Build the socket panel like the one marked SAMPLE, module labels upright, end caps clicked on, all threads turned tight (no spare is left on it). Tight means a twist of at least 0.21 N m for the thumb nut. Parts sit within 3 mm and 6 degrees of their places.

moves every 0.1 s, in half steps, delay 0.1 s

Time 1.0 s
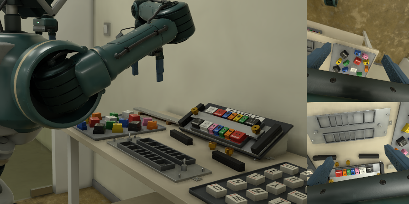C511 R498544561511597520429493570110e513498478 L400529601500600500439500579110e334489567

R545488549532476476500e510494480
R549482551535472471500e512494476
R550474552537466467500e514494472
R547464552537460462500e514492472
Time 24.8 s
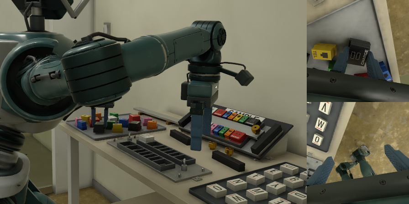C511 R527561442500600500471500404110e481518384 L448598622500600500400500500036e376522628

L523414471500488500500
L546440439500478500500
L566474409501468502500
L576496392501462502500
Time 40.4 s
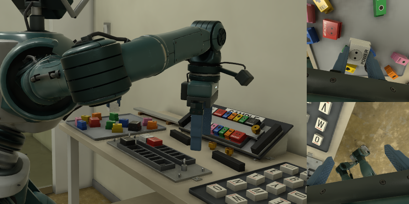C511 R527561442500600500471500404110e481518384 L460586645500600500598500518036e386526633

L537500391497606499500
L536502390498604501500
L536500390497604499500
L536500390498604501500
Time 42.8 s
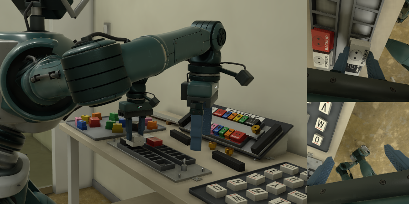C511 R527561442500600500471500404110e481518384 L487598562500600500418500443036e449551627

L498530501
L498528501
L500518500
hold
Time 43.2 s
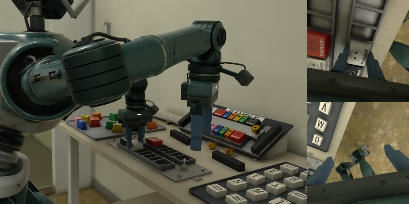C511 R527561442500600500471500404110e481518384 L487603563501600500418501443036e448553627

hold
hold
L500502500498500501511
hold
hold
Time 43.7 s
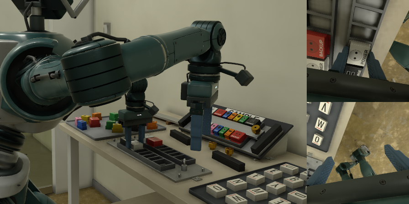C511 R527561442500600500471500404110e481518384 L487603563501600500418500443047e448553627

hold
L500486500
L500462500
L494440513500506500500
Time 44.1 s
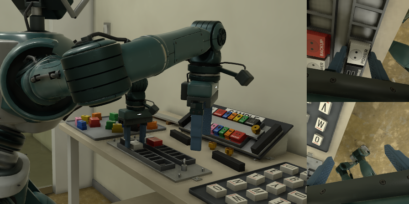C511 R527561442500600500471500404110e481518384 L487600563501600500418500443047e449552627

L482432533501516502500
L467444563501530502500
L454470589500544500500
L444492603498552501500
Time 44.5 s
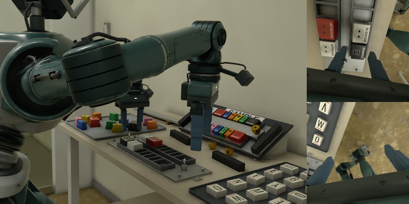C511 R527561442500600500471500404110e481518384 L481589574501600500408501461047e436544634

L440500608499554503500
L436500606501554502500
L432502603500554500500
L426500600498556501503
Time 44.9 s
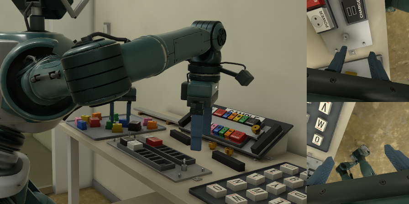C511 R527561442500600500471500404110e481518384 L467589596500600500400500498047e405534638

L422500598499556503500
L416500592501556502500e373446455
L413500586500556500500e380452444
L410498584498556501500e393456437
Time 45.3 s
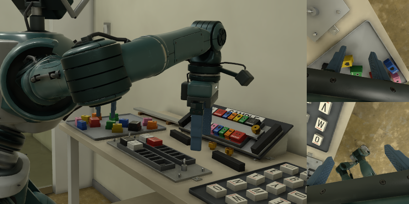C511 R527561442500600500471500404110e481518384 L451589615500600500407500537050e378523629

L406498581498554501500e406462432
L410504577500552500500e424470435
L420512569500548500500e444478447
L438522552501538502500e467488466
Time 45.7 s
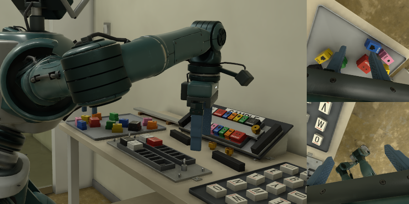C511 R527561442500600500471500404110e481518384 L432590631501600500426501567050e361516616

L464534530501522502500
L486532512
L497518502
hold
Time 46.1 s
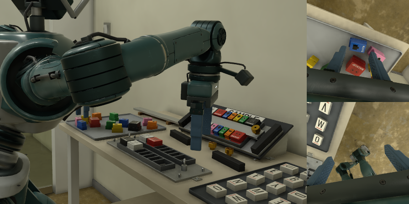C511 R527561442500600500471500404110e481518384 L428595635500600500433500574050e360516614

L500500500
hold
L500510500
L501526497
L501538497
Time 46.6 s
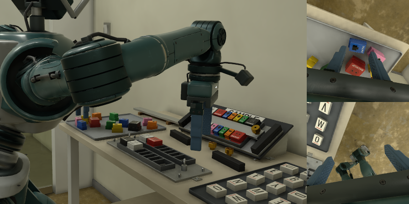C511 R527561442500600500471500404110e481518384 L428597635500600500433500574050e361516615

L499540498
L497528499
L500512500
hold
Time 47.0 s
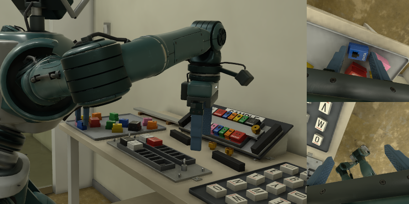C511 R527561442500600500471500404110e481518384 L427604634500600500433500574050e362516617

L500500500
L500500500500500500476
hold
hold
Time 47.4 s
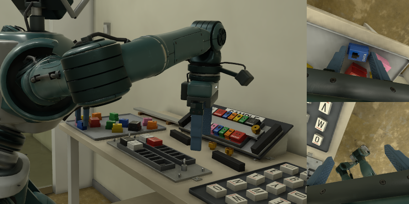C511 R527561442500600500471500404110e481518384 L428604634500600500433500574041e362516617

hold
hold
hold
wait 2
L500474500
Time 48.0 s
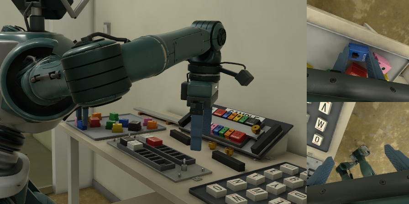C511 R527561442500600500471500404110e481518384 L428604634500600500433500574036e362516617

L502446499e484500484
L509420492500496500500
L524414482500488500500
L551440457500474500500
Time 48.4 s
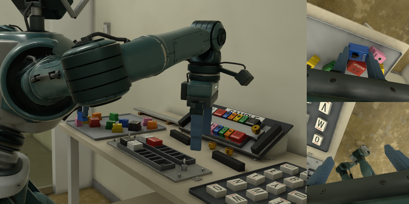C511 R527561442500600500471500404110e481518384 L430589633500600500430500571036e360515614

L580472434500460500500
L595494420500452500500
L598500418500452500500
L598502418500450500500
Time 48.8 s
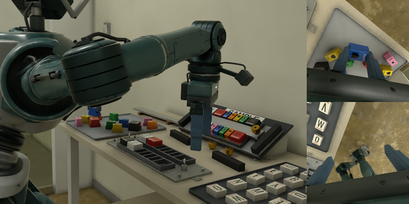C511 R527561442500600500471500404110e481518384 L447586618499600500412499547036e374520626

L598502418502450499500
L598502418501450497500
L597500417501450497500
L597500417499450498500e655562517
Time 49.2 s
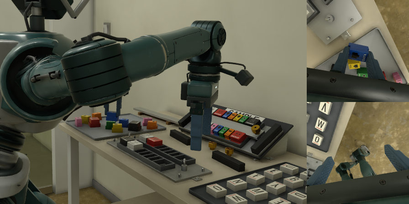C511 R527561442500600500471500404110e481518384 L467586601500600500401500514036e402533638

L597500417500450500500e655552501
L598500418502450499500e653546482
L597502417502450499500e645540468
L596502418501450497500
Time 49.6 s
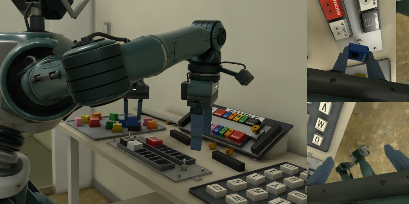C511 R527561442500600500471500404110e481518384 L488586584499600500402499479036e434543635

L596502418501452497500
L587506423499456498500
L579514432499460498500
L551528457499472498500
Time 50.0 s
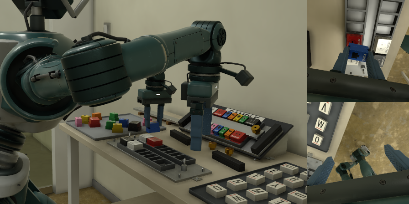C511 R527561442500600500471500404110e481518384 L506587569499600500414499449036e457548623

L525538479
L506530494499496498500
hold
hold
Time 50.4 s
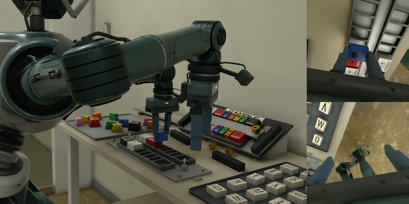C511 R527561442500600500471500404110e481518384 L509592566500600500418500443036e459550621

L500500500
L500502500
L502516499
L502530499
L500536500
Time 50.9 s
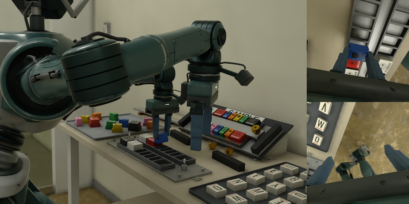C511 R527561442500600500471500404110e481518384 L509596566500600500417500444036e459552620

L500532500
L500528500
L500526500
L500516500
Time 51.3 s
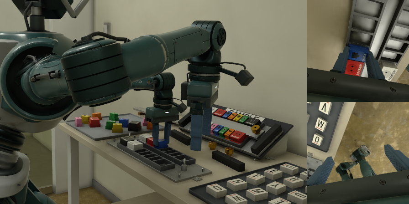C511 R527561442500600500471500404110e481518384 L510602566500600500417500443036e458554620

hold
hold
L500502500500500500511
hold
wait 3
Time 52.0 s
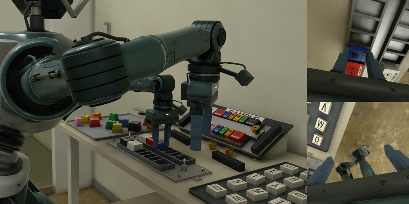C511 R527561442500600500471500404110e481518384 L510602566500600500417500444041e458554620

hold
hold
hold
L500484500
L500456500
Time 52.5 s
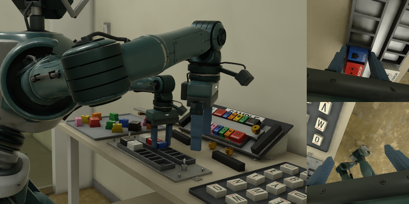C511 R527561442500600500471500404110e481518384 L510602566500600500417500444047e458554620

L499438519500502500500
L494434554500506500500
L488452592500508500500
L483476616500512500500
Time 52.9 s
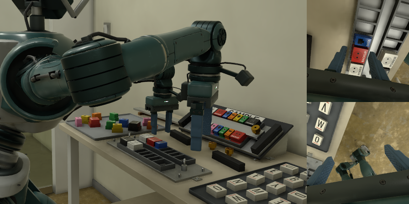C511 R527561442500600500471500404110e481518384 L508590576501600499416500446047e453548626

L479494629501514502500
L480500634501514502500
L481502633500512500500
L481502633500512500500
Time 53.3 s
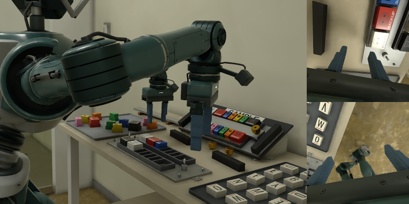C511 R527561442500600500471500404110e481518384 L504589603500600500411500455047e437544634

L480500631501512502500
L480500631501514502500
L481500633500514500503
L481502633500514500500
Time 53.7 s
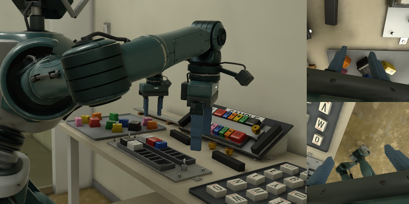C511 R527561442500600500471500404110e481518384 L500589630500600500407500463050e426541637

L481504628500512500500
L482510621500512500500
L486522593502510499500
L491538553503506501500
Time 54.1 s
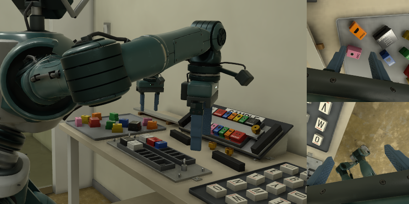C511 R527561442500600500471500404110e481518384 L496591655500600499404500470050e424540637

L497536523
L501520506
hold
hold
